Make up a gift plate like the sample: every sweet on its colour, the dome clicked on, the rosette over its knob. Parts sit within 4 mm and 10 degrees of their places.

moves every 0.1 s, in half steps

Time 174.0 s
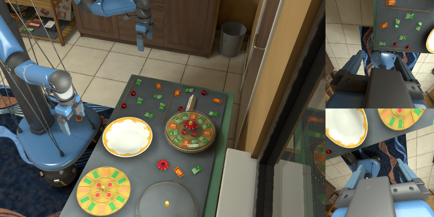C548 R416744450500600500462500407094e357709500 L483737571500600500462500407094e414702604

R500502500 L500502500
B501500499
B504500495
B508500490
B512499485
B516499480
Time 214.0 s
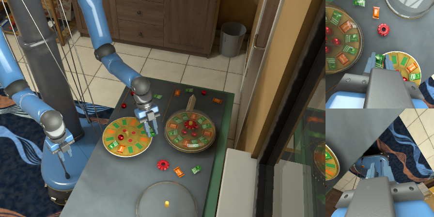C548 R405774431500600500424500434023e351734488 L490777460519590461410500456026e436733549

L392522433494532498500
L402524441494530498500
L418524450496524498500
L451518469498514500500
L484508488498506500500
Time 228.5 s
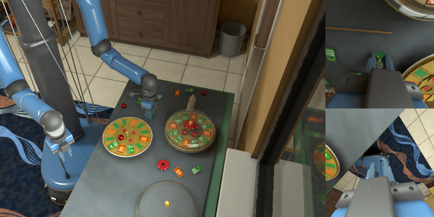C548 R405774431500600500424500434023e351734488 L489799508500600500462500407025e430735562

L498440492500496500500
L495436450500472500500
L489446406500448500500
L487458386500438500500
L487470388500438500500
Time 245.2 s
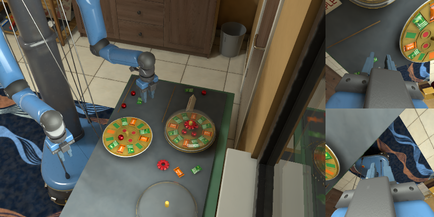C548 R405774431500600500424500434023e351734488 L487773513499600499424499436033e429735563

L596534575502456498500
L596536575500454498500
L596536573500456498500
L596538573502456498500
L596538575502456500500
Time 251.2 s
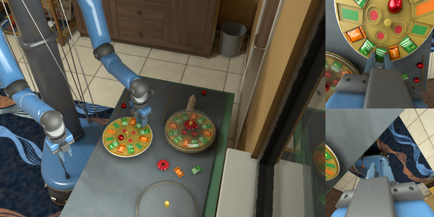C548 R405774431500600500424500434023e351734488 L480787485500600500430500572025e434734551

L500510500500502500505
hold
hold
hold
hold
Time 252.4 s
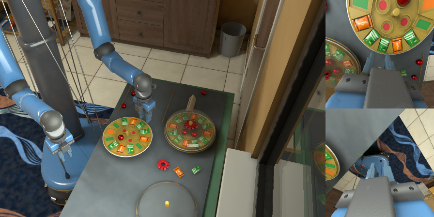C548 R405774431500600500424500434023e351734488 L487781490502600498421503561030e435734553

L592500569494440494500
L594508571494440494500
L594512571494440496500
L594512571492438496500
L594512571490438494500
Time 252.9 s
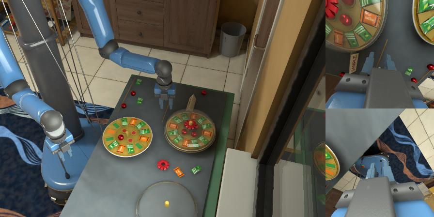C548 R405774431500600500424500434023e351734488 L512782510508600494401508508033e440733556

L596512571490440494500
L596512571490440496500
L596512571490440496500
L594512571488440498500
L594514569486440498500
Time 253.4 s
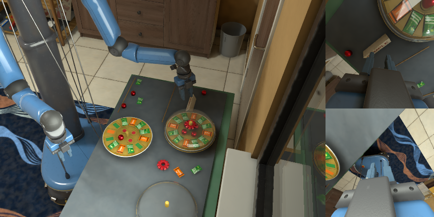C548 R405774431500600500424500434023e351734488 L538785529515598490413508452033e452730559

L596516569486440498500
L592518569486442498500
L580520560488450498500
L561520546490460498500
L535514525494478498500
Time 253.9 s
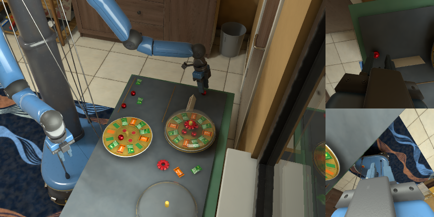C548 R405774431500600500424500434023e351734488 L560790546521597487446500416033e469723563

L510506508
L500500500500500500500
hold
hold
hold
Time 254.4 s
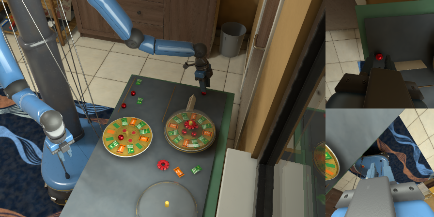C548 R405774431500600500424500434023e351734488 L562790547522597486449499414033e470723563

hold
L500520498
L500536498
L500536498
L500526500500498500497
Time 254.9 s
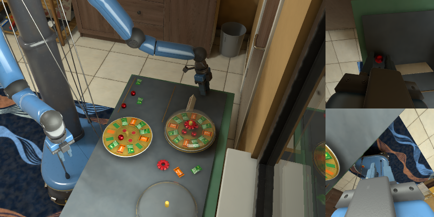C548 R405774431500600500424500434023e351734488 L562796547522597486449499414033e471722563

L500516500500498500496
L500510500
L500506500500500498497
hold
L500502500500500500497
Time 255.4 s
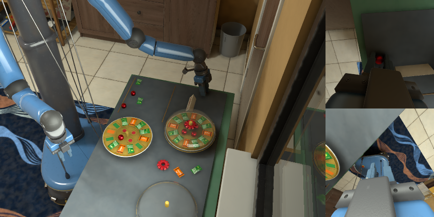C548 R405774431500600500424500434023e351734488 L562798547523596486449500414026e471722563

hold
hold
hold
L488472488500502500500
L471444473500504500500
L444440450500510500500
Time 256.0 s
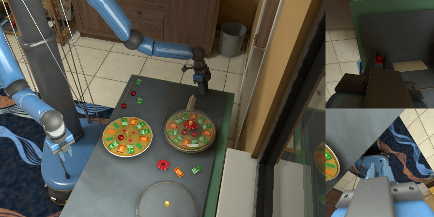C548 R405774431500600500424500434023e351734488 L559791544522597486448500415025e467724562

L422450430502514502500
L407464417502514502500
L405476413500514500500
L403484413500516502500
L403488413500518502500
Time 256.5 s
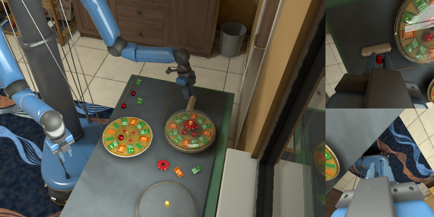C548 R405774431500600500424500434023e351734488 L538782525521597485438501421025e448732559

L403492411500516502500
L403496411498516502500
L401496411498516500500
L401496411500516500500
L403498411500516502500
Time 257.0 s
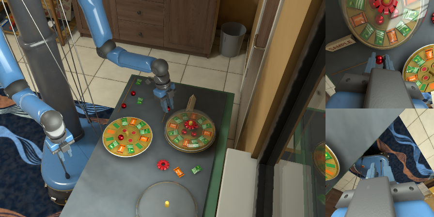C548 R405774431500600500424500434023e351734488 L509779499518597482426501432025e436734558

L403500411498518502500
L401500413498518500500
L403502413500516500500
L403506411500516502500
L405508413498516502500
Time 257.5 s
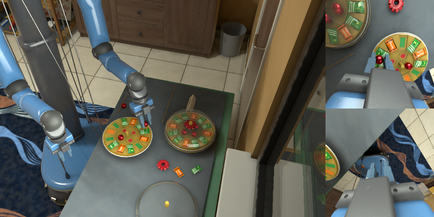C548 R405774431500600500424500434023e351734488 L483779475514597480417501445025e432734553

L418512424498514500500
L434516440498510500500
L461514467
L488506488
L498502498500502500500
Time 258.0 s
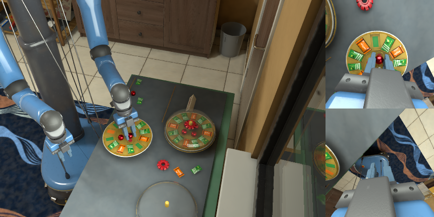C548 R405774431500600500424500434023e351734488 L469781462513597478413500451025e431733549

hold
hold
hold
hold
L500516500
L500528500
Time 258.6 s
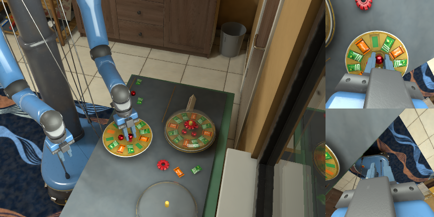C548 R405774431500600500424500434023e351734488 L469782461513597478413501451025e431733548

L500530502
L498524500
L498516500
L500508500500500500505
hold
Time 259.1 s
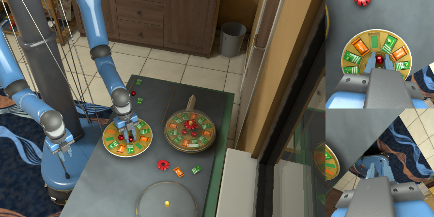C548 R405774431500600500424500434023e351734488 L469787462513597478413501451025e431733549

hold
L500502500
hold
hold
L500474500
L498448510500496500504
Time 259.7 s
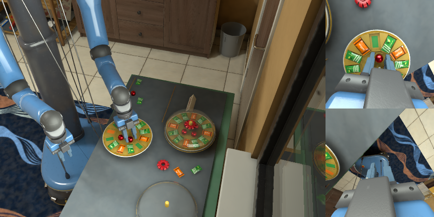C548 R405774431500600500424500434023e351734488 L469783462513597478413500451030e431733549

L488454558500478502500
L477478611502460502500
L476500631502454502500
L476516629502454502500
L476526623502456500500
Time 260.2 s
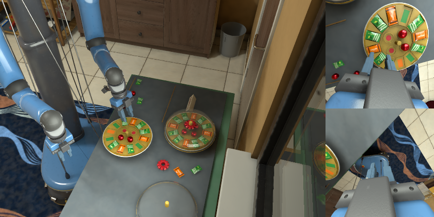C548 R405774432500600500424500434023e351734488 L463780491518597484436500423034e422736570

L476530619502456500500
L477532617500456498500
L477534615500458498500
L481536599500464498500
L486534574500474498500
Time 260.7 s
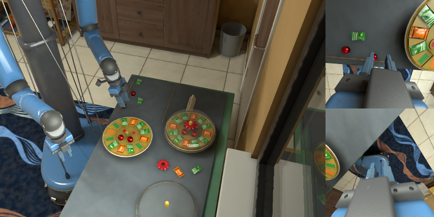C548 R405774431500600500424500434023e351734488 L458788519524597491467500406034e410730596

L491522540500486498500
hold
hold
hold
hold
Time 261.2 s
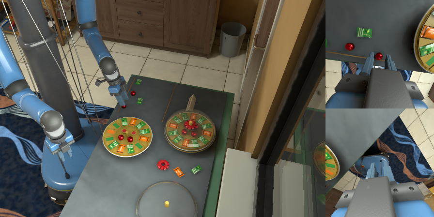C548 R405774431500600500424500434023e351734488 L456790524525597493473500404034e408728600

hold
L502520500
L504536498
L504534498
L502526498500500502497
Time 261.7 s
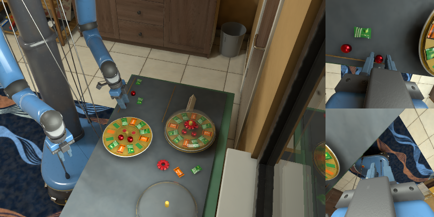C548 R405774431500600500424500434023e351734488 L457796523525597493473500404034e408729599

L500516500500500500496
L498510500500500500500
L498506500500500500497
hold
L500502500500500500497
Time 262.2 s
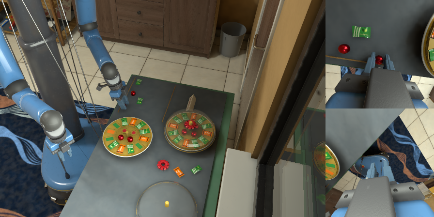C548 R405774431500600500424500434023e351734488 L457798523525597493473500404025e409729599

hold
hold
L502470490500506500500
L503438472500518502500
L504438438502540504500
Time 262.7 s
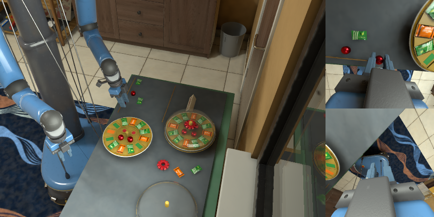C548 R405774431500600500424500434023e351734488 L457791520524597492467500406025e409729598

L507452406502558504500
L509462390502568504500
L509470388500570502500
L509478386498572500500
L509484390496572500500
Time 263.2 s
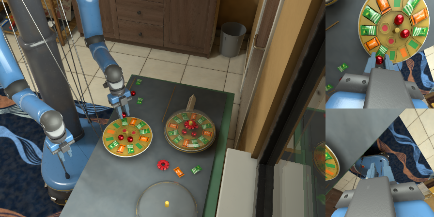C548 R405774431500600500424500434023e351734488 L460780489512597480414500449025e420735576

L507498406496562498500
L506510426496548496500
L503510458496526498500
hold
L500502500
